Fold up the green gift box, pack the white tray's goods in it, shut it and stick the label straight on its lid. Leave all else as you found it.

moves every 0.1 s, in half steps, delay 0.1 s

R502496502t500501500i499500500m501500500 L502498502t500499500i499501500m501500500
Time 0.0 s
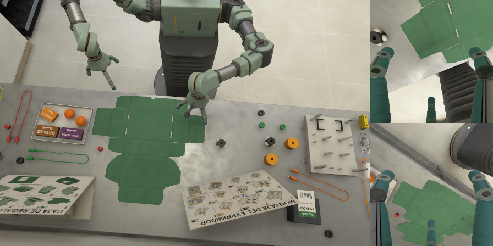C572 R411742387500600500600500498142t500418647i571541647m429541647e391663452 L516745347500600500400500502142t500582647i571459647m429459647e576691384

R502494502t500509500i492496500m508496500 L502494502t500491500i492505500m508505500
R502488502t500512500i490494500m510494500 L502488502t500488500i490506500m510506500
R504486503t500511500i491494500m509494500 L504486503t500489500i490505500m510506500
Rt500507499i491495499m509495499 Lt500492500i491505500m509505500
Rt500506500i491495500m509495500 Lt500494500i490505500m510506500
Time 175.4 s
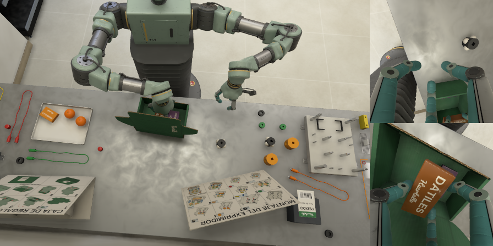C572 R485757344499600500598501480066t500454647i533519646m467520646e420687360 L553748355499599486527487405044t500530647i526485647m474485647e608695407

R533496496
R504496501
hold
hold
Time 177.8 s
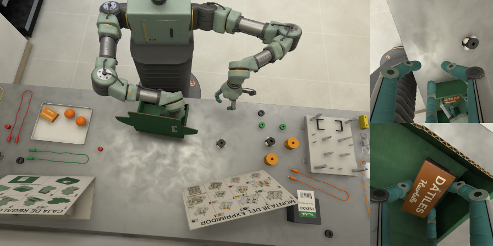C572 R492775342500600500599500484066t500454647i533519646m467520646e424700357 L553748355499599486527487405044t500530647i526485647m474485647e608695407

R498502502
hold
R498500502
R500500502
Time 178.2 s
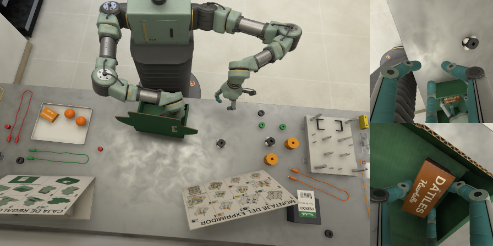C572 R492776342500600500599500484066t500454647i533519646m467520646e424700357 L553748355499599486527487405044t500530647i526485647m474485647e608695407

hold
R497502504t500510498i498495499m502495499
R497500504t500503500i500498500m500498500
Rt500499500i501500500m499500500
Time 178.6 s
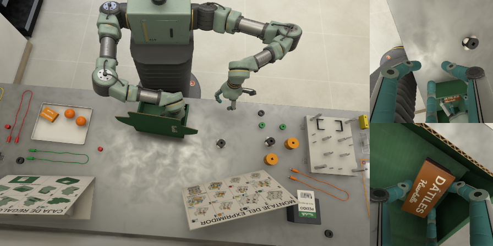C572 R492776342500600500599500484067t500454647i533520646m467520646e424701357 L553748355499599486527487405044t500530647i526485647m474485647e608695407

Rt500498500i502501500m498501500
Rt500497500i503502500m497501500
Rt500497500i504502500m496502500
Rt500495500i509504500m491504500
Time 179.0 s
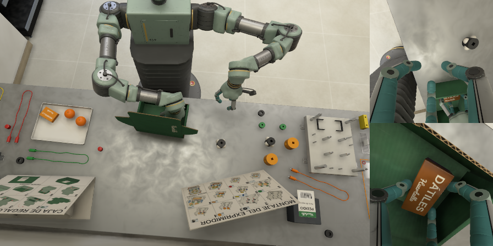C572 R492776342500600500599500484072t500450647i535521646m465521646e424701357 L553748355499599486527487405044t500530647i526485647m474485647e608695407

Rt500498499
Rt500501499
hold
Ri501501500
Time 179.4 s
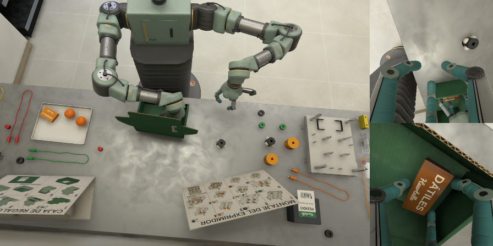C572 R492776342500600500599500484085t500449646i543525646m457525646e425701357 L553748355499599486527487405044t500530647i526485647m474485647e608695407

hold
hold
R498496502
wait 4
R498450502
R495406503t500505500i496498500m504498500
R487382506
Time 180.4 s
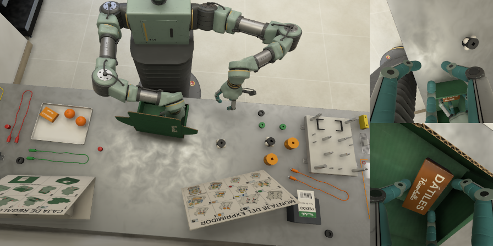C572 R492772342500600500599500484085t500449646i543525646m457525646e424696357 L553748355499599486527487405044t500530647i526485647m474485647e608695407

R469396512500502500500t500505500i496497500m504497500
R433432517500504500500t500505500i496497500m504497500
R401466525500506500500t500503500i496498500m504498500
R378488529500508500500t500502500
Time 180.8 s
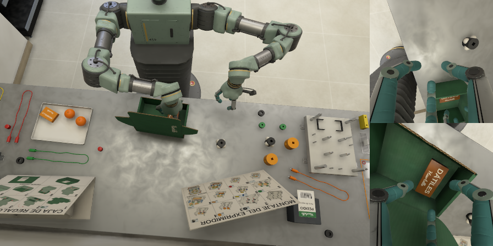C572 R484755344500600500598500483072t500456646i539522646m461522647e413685360 L553748355499599486527487405044t500530647i526485647m474485647e608695407

R371494532502508500500t500503500i496498500m504498500
R371496532502508500500t500500501i499500500m501500500
R373496532502508500500t500500501
R373496532500508500500t500499500i501501500m499501500e384508542
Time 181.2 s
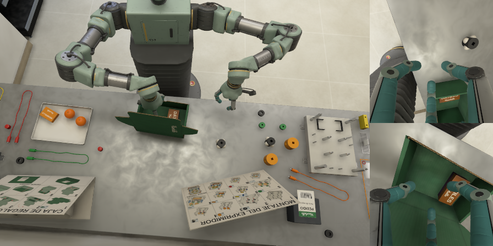C572 R461755349500600500597499478067t500458647i536521646m464521647e390683366 L553748355499599486527487405044t500530647i526485647m474485647e608695407

R373496534500510502500m499500500e382512550
R371496534500508502500i501500500
R371496532502508502500
R371496532502508500500
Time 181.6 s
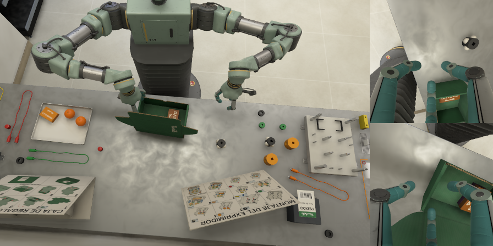C572 R438754355500600499596500472069t500457647i536521646m464521647e368685377 L553748355499599486527487405044t500530647i526485647m474485647e608696407

R374496530500508500500
R373498526500508500500
R372500520500508502500
R372502509502510502500
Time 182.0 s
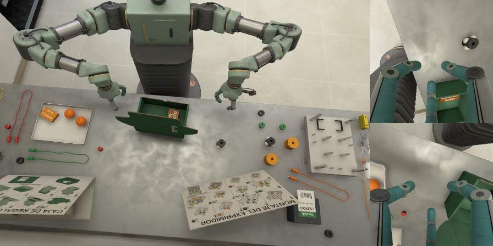C572 R415754360501600500595499467069t500457647i537521646m464521647e349690394 L553748355499599486527487405044t500530647i526485647m474485647e608696407

R374504500502510502500
R373506491500508500500
R372506487500508500500
R371508485500508502500
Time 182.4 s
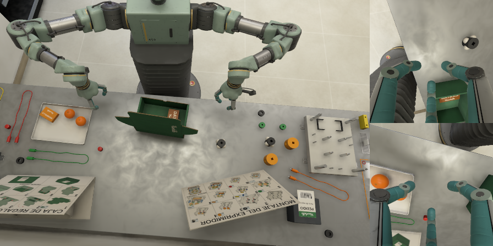C572 R391755360501600500593499462069t500457647i537521646m464521647e338698410 L553748355499599486527487405044t500530647i526485647m474485647e608696407

R372508485500510502500
R373508483500508502500
R373508483500508502500
R373508483500508502500
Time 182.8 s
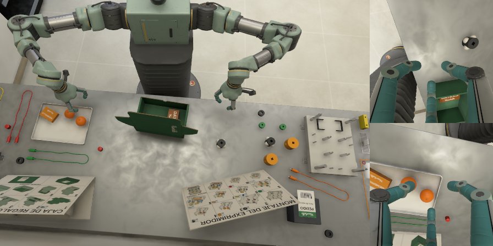C572 R367757357501600500590499457069t500457647i537521646m464521647e333704420 L553748355499599486527487405044t500530647i526485647m474485647e608696407

R372506485500510502500
R372506485500510502500
R374506486500508502500
R383506485500508502500
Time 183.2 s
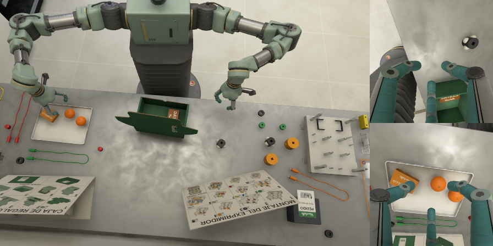C572 R343759354501600500588500452069t500457647i537521646m464521647e332707423 L552748355499599486527487405044t500530647i526485647m474485647e608696407

R394506487500506502500
R432502493
R470498496498502502500
hold
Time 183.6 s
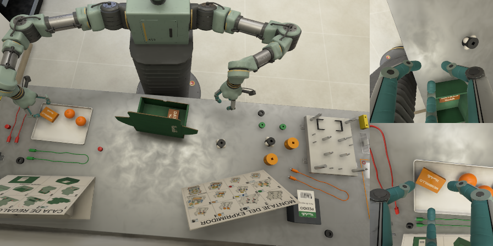C572 R326760352501600501586500449069t500457647i537521646m464521647e332707422 L552748355499599486527487405044t500530647i526485647m474485647e608696407

hold
hold
hold
hold
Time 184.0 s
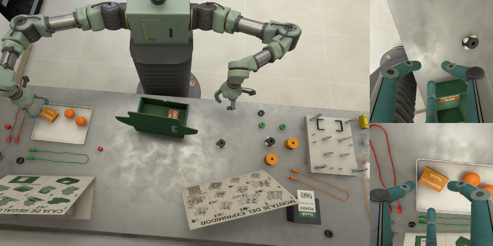C572 R326760352500600500586500449069t500457647i537521646m464521647e332707422 L552748355499599486527487405044t500530647i526485647m474485647e608696407

R504496503
R506496503
hold
hold
hold
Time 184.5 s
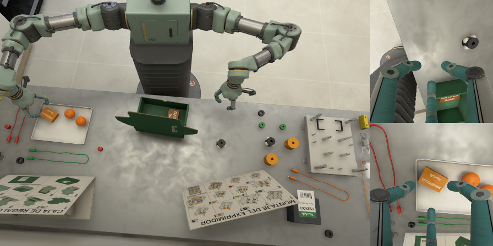C572 R326760352500600500586500449069t500457647i537521646m464521647e332707422 L552748355499599486527487405044t500530647i526485647m474485647e608696407

R500544502500498500500
R500586502500496500500e501516496
R500598502
R500578500
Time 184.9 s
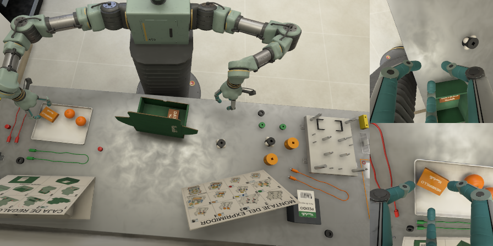C572 R326770352500600500587500450069t500457647i537521646m464521647e332710422 L553748355499599486527487405044t500530647i526485647m474485647e608696407

R500560502
R502548502
R502528502
R504518503t500504501i497498500m504498500
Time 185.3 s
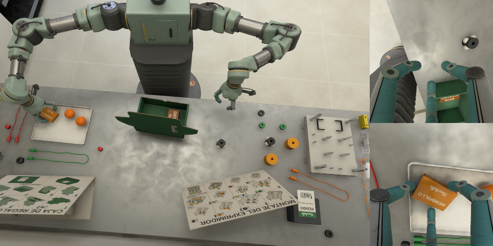C572 R326780351499600500587501450069t500457646i537521646m464521647e332712421 L553748355499599486527487405044t500530647i526485647m474485647e608696407

Rt500504501i496498500
Ri496498500m504498500
Ri499500500m501500500
Ri500501500m500501500
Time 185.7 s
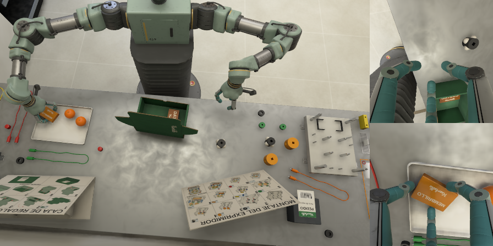C572 R326780351497600500587503450065t500457646i534520647m466519647e332712421 L553748355499599486527487405044t500530647i526485647m474485647e608696407

Rt500504500
Rt500502500i497498499m503498499
Rt500505500i492496499m508495499
Rt500509499i488493497m512493497
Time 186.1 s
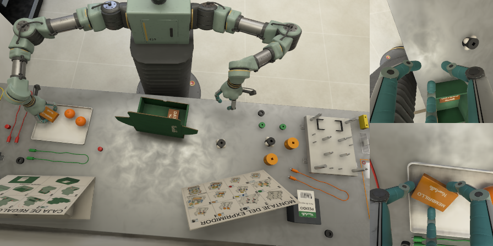C572 R326780351497600500587503450065t500457646i534519646m466519646e332712421 L553748355499599486527487405044t500530647i526485647m474485647e608696407

Rt500510499i488494497m512494497
hold
hold
hold
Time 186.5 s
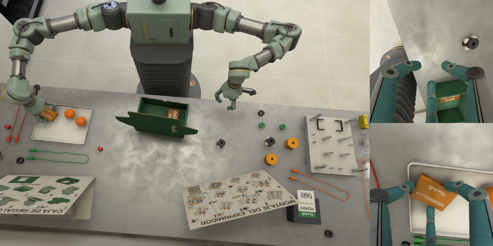C572 R326781351497600500587503450061t500457645i533517646m468516646e332712421 L553748355499599486527487405044t500530647i526485647m474485647e608696407

hold
hold
hold
hold
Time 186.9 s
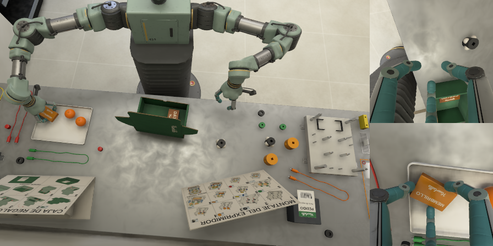C572 R326781351497600500587503450061t500458645i533517646m468516646e332712421 L553748355499599486527487405044t500530647i526485647m474485647e608696407

hold
R502510502
R502484502
R500448502
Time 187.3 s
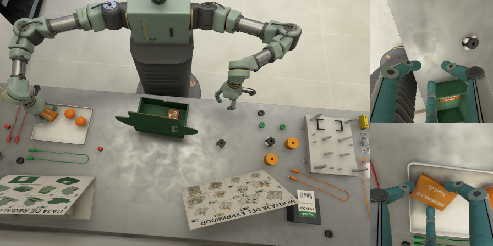C572 R326781351498600501587502450060t500459646i533517646m468516646e332712421 L553748355499599486527487405044t500530647i526485647m474485647e608696407

R502410502
R505388505t500504500i490497498m510497498
R525392507500498500500t500503500i489497498m511497498
R535420507500496500500i489497498
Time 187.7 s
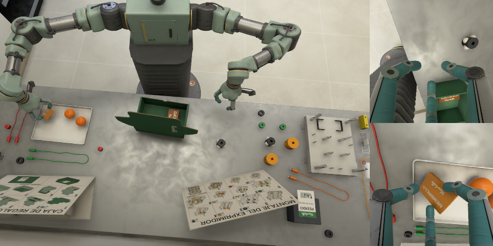C572 R326766351500600500587500450050t500467645i530515646m470514646e332708422 L552748355499599486527487405044t500530647i526485647m474485647e608696407

R528458503m511497497
Ri489497497
hold
hold
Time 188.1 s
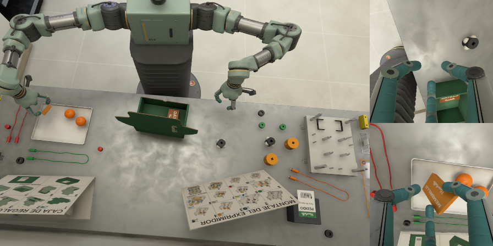C572 R330759352500600500588500452049t500469645i530514646m470513646e332707422 L553748355499599486527487405044t500530647i526485647m474485647e608696407

hold
hold
hold
hold
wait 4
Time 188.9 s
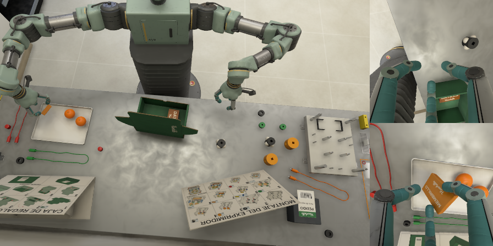C572 R330759352500600500588500452049t500469645i530513646m470513646e332707422 L552748355499599486527487405044t500530647i526485647m474485647e608696407

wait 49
R495506493
R489514482
R485522475
R483522474
R483524474
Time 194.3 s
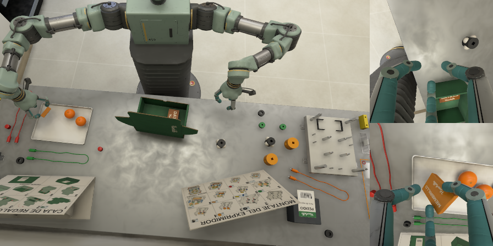C572 R328762348500600500588500452049t500469645i530513646m470513646e333707418 L552748355499599486527487405044t500530647i526485647m474485647e608696407

R482522476
R487518481
R492512488
R497506493
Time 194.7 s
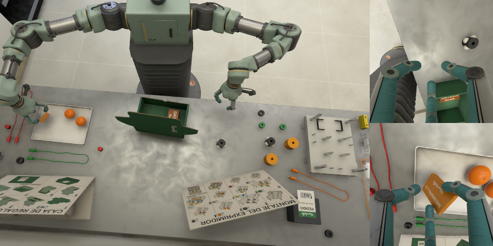C572 R325767344500600500588500452049t500469645i530513646m470513646e335708414 L552748355499599486527487405044t500530647i526485647m474485647e608696407

hold
R502498502
R502500502
hold
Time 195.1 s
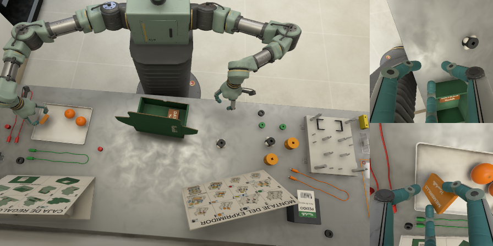C572 R324768343500600500588500452049t500469645i530513646m470513646e335708413 L552748355499599486527487405044t500530647i526485647m474485647e608696407

R502500502
hold
R504500503
R502500502
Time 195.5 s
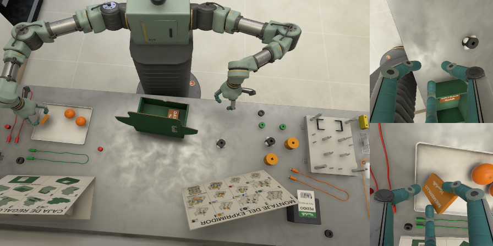C572 R324769343500600500588500452049t500469645i530513646m470513646e335708413 L552748355499599486527487405044t500530647i526485647m474485647e608696407

R502500502
R502500502
hold
R504500503
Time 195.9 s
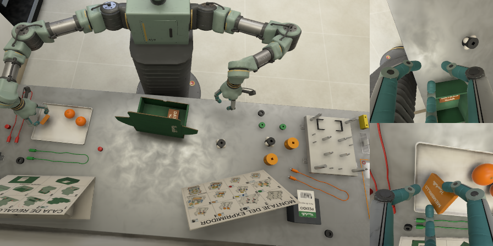C572 R324769343500600500588500452049t500469645i530513646m470513646e335709413 L552748355499599486527487405044t500530647i526485647m474485647e608696407

R502500502
R502500502
R502500502
R506502499500500502500
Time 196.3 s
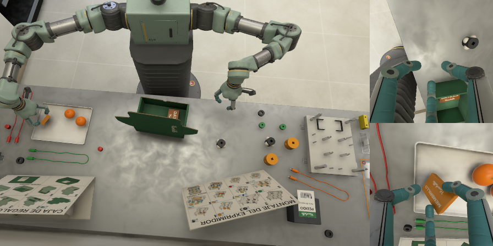C572 R325770343500600500588500452049t500469645i530513646m470513646e335709413 L552748355499599486527487405044t500530647i526485647m474485647e608696407

R513506496501500504500
R522510492503500507500
R529510489504500509500
R531512486506500509500
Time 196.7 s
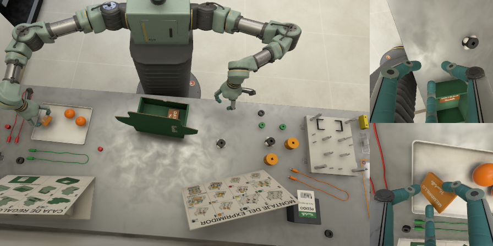C572 R327772342497600501588503452048t500469645i530513646m470513646e336709411 L552748355499599486527487405044t500530647i526485647m474485647e608696407

R531516486506500511500
R529520487506500511500
R527522489506500513500
R520522492506500511500
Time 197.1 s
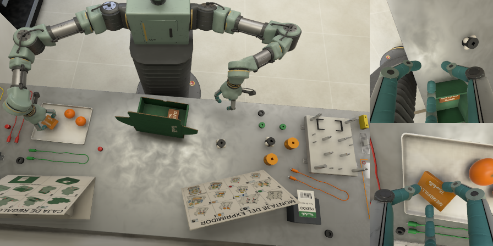C572 R332775339490599505587511452048t500469645i530513646m470513646e338709406 L552748355499599486527487405044t500530647i526485647m474485647e608696407

R515518495504500509500m510498497
R511512498503500507500t500497500i501502500m499502500
Rt500490502i513508503m487508503
Rt500485502i519511503m481512503
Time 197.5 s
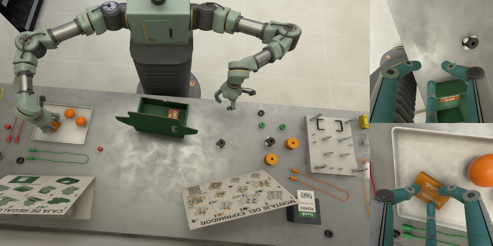C572 R334779338484598508586518452039t500467645i521512643m478512643e340710403 L552748355499599486527487405044t500530647i526485647m474485647e608696407

Ri519512503m481512503
Ri518511502m483511502
Ri507504501m485510502
Ri501500500m492506501
